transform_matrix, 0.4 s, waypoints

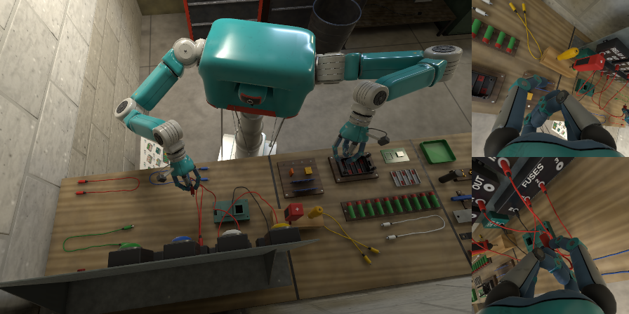R 529 -157 1045, 50 33 -80, -72 -35 -60, 0, tips 0 22 80, 7 0 120, 0 -7 98, -14 0 125. L 372 334 1140, 60 -3 -80, 80 -4 60, 0, tips 0 -22 80, 15 0 123, 0 8 98, -15 0 123. Base. Camera 755 34 1860, -41 -6 -91, -17 98 1
right matrix: 0.481 -0.718 0.503 0.529 -0.875 -0.355 0.330 -0.157 -0.059 -0.599 -0.798 1.045; gripper: 0.000; thumb: 0.000 0.022 0.080; index: 0.007 0.000 0.120; middle: 0.000 -0.007 0.098; ring: -0.014 0.000 0.125
left matrix: 0.044 0.797 0.603 0.372 0.999 -0.036 -0.026 0.334 0.001 0.603 -0.797 1.140; gripper: 0.000; thumb: 0.000 -0.022 0.080; index: 0.015 0.000 0.123; middle: 0.000 0.008 0.098; ring: -0.015 0.000 0.123
base: 0.000 0.000 0.000

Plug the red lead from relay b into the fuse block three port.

right matrix: 0.389 -0.752 0.532 0.599 -0.919 -0.278 0.278 -0.198 -0.061 -0.597 -0.800 1.001; thumb: 0.000 0.024 0.085; index: -0.008 0.000 0.110; middle: 0.000 -0.017 0.087; ring: 0.002 0.000 0.116
left matrix: 0.042 0.800 0.599 0.372 0.999 -0.031 -0.028 0.334 -0.004 0.600 -0.800 1.140; thumb: 0.000 -0.023 0.085; middle: 0.000 0.017 0.087; ring: -0.015 0.000 0.122
